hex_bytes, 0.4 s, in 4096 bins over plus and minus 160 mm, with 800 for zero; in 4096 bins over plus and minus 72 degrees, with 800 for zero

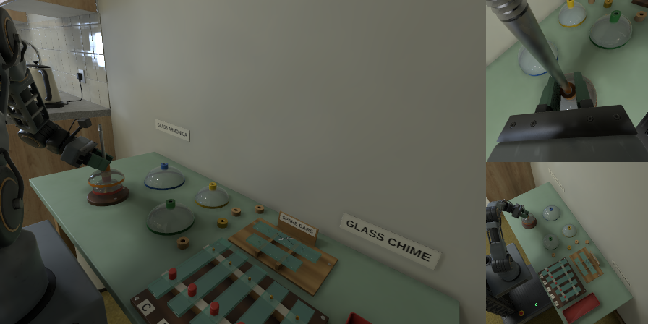R -409 318 713, 86 49 16, 18 0 -98, 26. Camera 439, 3 36 93, 100 -8 0

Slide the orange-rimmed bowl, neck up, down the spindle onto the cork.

800800800800800800859
